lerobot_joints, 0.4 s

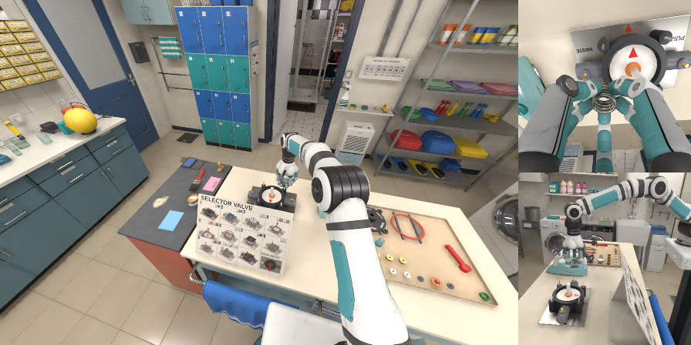R joints -21 51 61 0 69 -9, 700 252 201, -1 0 -100, 87 50 -1, 25, tips 0 -21 147, 19 -6 147, 12 16 147, -13 17 147, -20 -7 147. Torso joints 767. Base. Head 15 41. Camera 25 210 860, 72 19 -66, 26 -97 0
{"j1.pos": -21.3, "j2.pos": 50.5, "j3.pos": 61.2, "j4.pos": 0.1, "j5.pos": 68.7, "j6.pos": -8.8, "grip.pos": 16, "thumb_x.pos": 0.0, "thumb_y.pos": -20.7, "thumb_z.pos": 147.1, "index_x.pos": 18.7, "index_y.pos": -5.9, "index_z.pos": 147.0, "middle_x.pos": 11.8, "middle_y.pos": 16.1, "middle_z.pos": 147.4, "ring_x.pos": -12.6, "ring_y.pos": 16.6, "ring_z.pos": 147.5, "little_x.pos": -19.9, "little_y.pos": -6.6, "little_z.pos": 146.7, "t1.pos": 766.5, "forward.pos": 0.0, "left.pos": 0.0, "turn_left.pos": 0.0, "pan.pos": 15.1, "tilt.pos": 41.4}

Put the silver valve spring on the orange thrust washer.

{"j1.pos": -25.7, "j2.pos": 62.5, "j3.pos": 43.8, "j4.pos": 0.4, "j5.pos": 73.8, "j6.pos": -4.5, "grip.pos": 6, "thumb_x.pos": 0.0, "thumb_y.pos": -7.7, "thumb_z.pos": 140.1, "index_x.pos": 1.9, "index_y.pos": -0.4, "index_z.pos": 138.3, "middle_x.pos": 0.1, "middle_y.pos": 1.9, "middle_z.pos": 137.4, "ring_x.pos": 0.4, "ring_y.pos": 3.6, "ring_z.pos": 137.5, "little_x.pos": -4.5, "little_y.pos": -1.8, "little_z.pos": 138.4, "t1.pos": 766.7, "forward.pos": 0.0, "left.pos": -0.1, "turn_left.pos": 0.0, "pan.pos": 15.1, "tilt.pos": 41.4}
